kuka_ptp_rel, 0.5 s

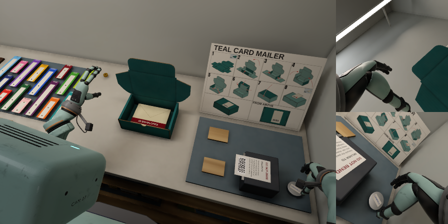R joints -4 64 27 105 89 -91 37, 405 -541 928, -6 2 -100, 98 -16 -7, 67, tips 13 0 105, 18 79 106, 4 79 105. L joints 14 21 -4 131 7 -32 31, 525 199 1078, 92 -19 -34, -33 7 -94, 81, tips 13 10 103, 18 -89 104, 4 -89 105. Torso joints 238. Base. Camera 52 -203 1617, 59 18 -79, 26 -96 -2

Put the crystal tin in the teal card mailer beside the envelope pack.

R: PTP_REL {A1 -0.21, A2 -2.43, A3 -1.44, A4 -0.93, A5 -3.27, A6 2.37, A7 -2.08}
R: GRIP(66.8)
